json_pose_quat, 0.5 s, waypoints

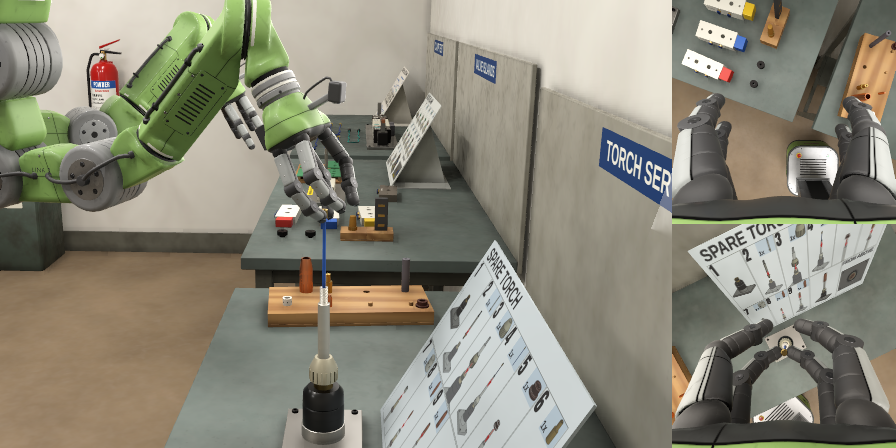R 477 -517 1124, 36 -35 -86, -70 -72 0, 23, tips 18 -19 147, 18 19 146, -18 10 147, -18 -9 147. L 535 273 1096, 46 0 -89, 0 -100 0, 126, tips 18 74 147, 18 -74 147, -18 -74 147, -18 74 147. Base. Camera 177 -1447 1363, 30 92 -26, 95 -31 1
{"right": {"position": [0.477, -0.517, 1.124], "rotation": [0.096, 0.894, -0.363, 0.243], "gripper": 0.023, "thumb": [0.018, -0.019, 0.147], "index": [0.018, 0.019, 0.146], "middle": [-0.018, 0.010, 0.147], "ring": [-0.018, -0.009, 0.147]}, "left": {"position": [0.535, 0.273, 1.096], "rotation": [0.001, -0.972, 0.002, -0.237], "gripper": 0.126, "thumb": [0.018, 0.074, 0.147], "index": [0.018, -0.074, 0.147], "middle": [-0.018, -0.074, 0.147], "ring": [-0.018, 0.074, 0.147]}, "base": [0.000, 0.000, 0.000]}

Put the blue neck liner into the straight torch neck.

{"right": {"position": [0.477, -0.517, 1.106], "rotation": [0.097, 0.894, -0.363, 0.243], "index": [0.018, 0.019, 0.147], "middle": [-0.018, -0.007, 0.139], "ring": [-0.018, 0.007, 0.139]}, "left": {"rotation": [0.000, -0.971, 0.002, -0.237]}}
